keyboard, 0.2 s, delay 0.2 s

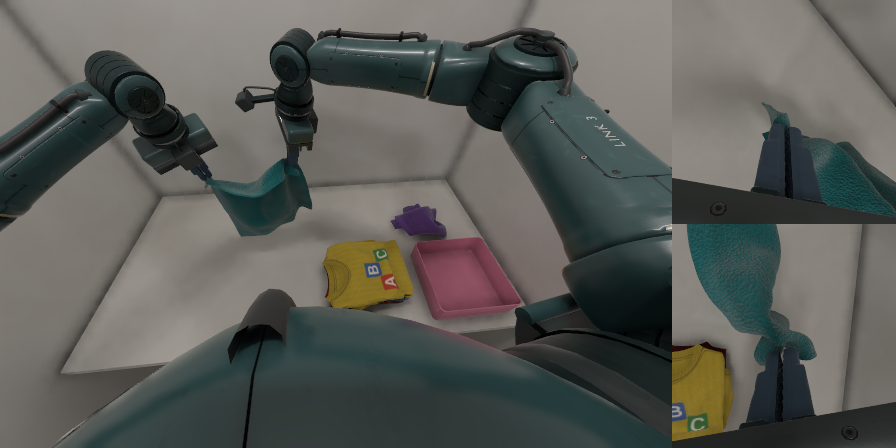R -102 301 453, -19 96 19, -34 -25 91, 2. L -289 302 399, -9 93 36, 79 -16 60, 2. Base. Head -14 50. Camera 1401, 0 77 64, 100 0 0

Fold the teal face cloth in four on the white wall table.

R> a3 f2 s17 e1 x2 L> a8 f2 s13 x2
